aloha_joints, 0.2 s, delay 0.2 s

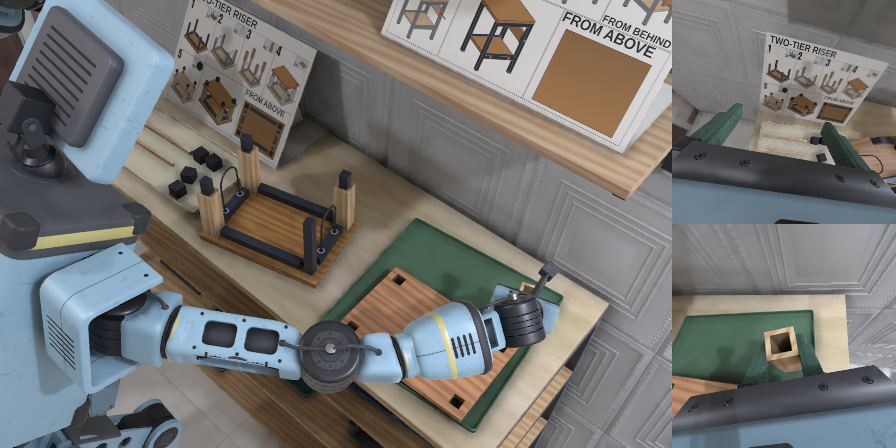R joints 109 61 -61 33 -68 62 -57, 659 -665 100, 73 23 -65, 30 -95 0, 34. L joints 125 67 -43 124 77 -101 -132, 489 341 351, 76 0 -65, -1 -100 -1, 110. Torso joints 322. Base. Camera -161 -914 1158, 50 45 -74, 67 -74 1
[2.183, 1.166, -0.750, 2.170, 1.343, -1.767, -2.300, 1.00, 1.901, 1.071, -1.062, 0.573, -1.182, 1.085, -1.002, 0.30, 0.322, 0.000, 0.000, 0.000]

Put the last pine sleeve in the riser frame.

[2.182, 1.166, -0.749, 2.170, 1.343, -1.766, -2.300, 1.00, 1.932, 1.066, -1.065, 0.557, -1.196, 1.113, -1.004, 0.00, 0.322, 0.000, 0.000, 0.000]
